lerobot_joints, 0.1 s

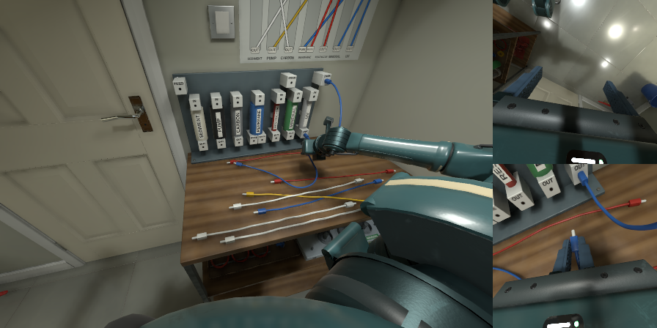R joints 94 102 -106 116 -140 52 67, 424 -567 88, 62 -41 -67, -55 -83 -1, 14. L joints 149 89 -122 125 -73 110 -142, 301 378 210, 0 0 -100, 1 100 0, 110. Torso joints 318. Base. Head -34 38. Camera 101 -48 458, 65 -44 -61, -56 -83 0
{"right_j1.pos": 94.2, "right_j2.pos": 102.1, "right_j3.pos": -106.1, "right_j4.pos": 115.8, "right_j5.pos": -140.0, "right_j6.pos": 52.1, "right_j7.pos": 67.2, "right_grip.pos": 12, "left_j1.pos": 148.7, "left_j2.pos": 88.9, "left_j3.pos": -122.4, "left_j4.pos": 124.9, "left_j5.pos": -73.4, "left_j6.pos": 110.4, "left_j7.pos": -141.7, "left_grip.pos": 100, "t1.pos": 317.7, "forward.pos": 0.0, "left.pos": 0.0, "turn_left.pos": 0.0, "pan.pos": -33.9, "tilt.pos": 37.9}

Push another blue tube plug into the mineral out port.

{"right_j1.pos": 92.5, "right_j2.pos": 96.0, "right_j3.pos": -104.5, "right_j4.pos": 103.3, "right_j5.pos": -129.9, "right_j6.pos": 41.5, "right_j7.pos": 52.8, "right_grip.pos": 0, "left_j1.pos": 148.7, "left_j2.pos": 89.0, "left_j3.pos": -122.5, "left_j4.pos": 124.9, "left_j5.pos": -73.4, "left_j6.pos": 110.4, "left_j7.pos": -141.7, "left_grip.pos": 100, "t1.pos": 317.7, "forward.pos": -0.1, "left.pos": 0.1, "turn_left.pos": 0.0, "pan.pos": -33.9, "tilt.pos": 37.9}
